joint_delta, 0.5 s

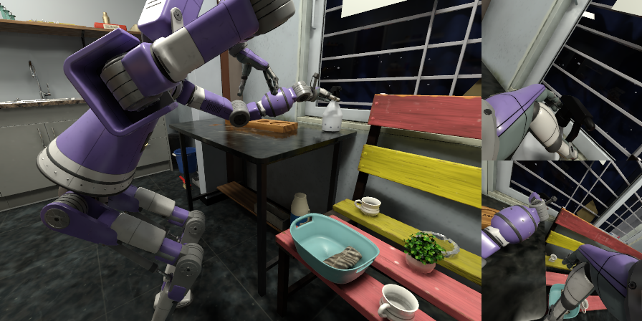R joints 153 11 -80 118 -97 102 -75, 414 69 520, 0 0 -100, 100 0 0, 96, tips 15 -12 123, 21 106 124, 4 106 125, -13 107 122. L joints 95 18 -20 59 -25 -51 121, 845 339 470, 94 -8 -34, -13 -98 -14, 80, tips 15 1 125, 21 -94 125, 4 -94 125, -12 -95 122. Torso joints 241. Base. Camera 272 -713 551, 9 94 -33, 99 -11 -3

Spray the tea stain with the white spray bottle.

L500500500500500500500485t500493500i500509500m500509500r500509500
